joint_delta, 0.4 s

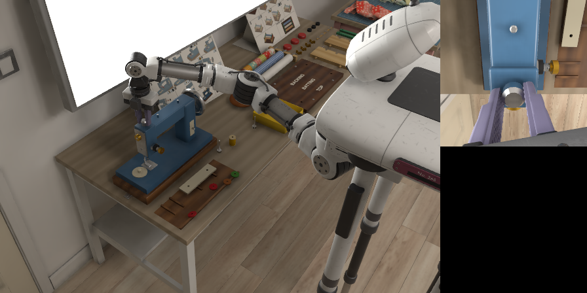R joints 17 98 -82 56 92 -101 -64, 885 129 276, 0 0 -100, -97 -23 0, 24. Torso joints 636. Base. Camera -81 960 1266, 45 -59 -66, -79 -61 0

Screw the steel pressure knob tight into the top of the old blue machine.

R500507487496513506989495 B500500500
